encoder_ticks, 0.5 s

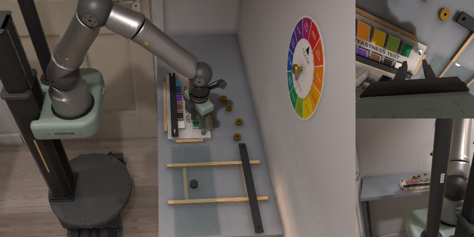R joints 34 27 20 106 -12 49 -38, 510 -151 79, 0 0 -100, 49 -87 0, 40. Torso joints 456. Base. Camera 406 -1027 1103, 3 66 -75, 100 -4 0
2433,2355,2276,3252,1915,2608,1620,40,456,0,0,2048

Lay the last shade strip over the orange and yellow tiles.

2352,2505,2105,2966,2006,2721,2188,40,456,0,0,2048
